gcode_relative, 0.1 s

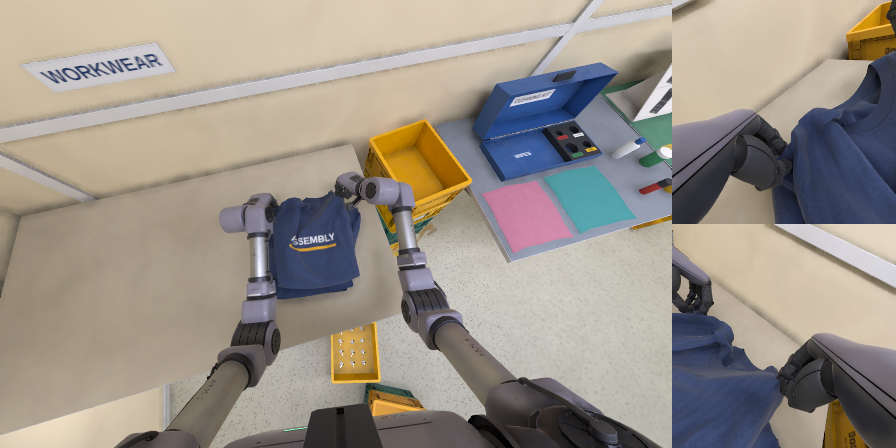R 595 -68 123, 1 19 -98, 92 39 9, 0, tips 12 52 119, 21 57 125, 5 56 125, -11 51 122, -29 52 109. L 580 184 74, -1 -16 -99, -100 9 0, 0, tips 15 -47 121, 22 -60 126, 5 -58 125, -11 -53 122, -30 -55 109. Base. Camera 216 -6 834, 36 -4 -93, -11 -99 0

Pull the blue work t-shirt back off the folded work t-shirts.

T2 G91 G1 X0.0 Y1.0 Z4.7 A0.2 B-0.3 C0.0 S0.0
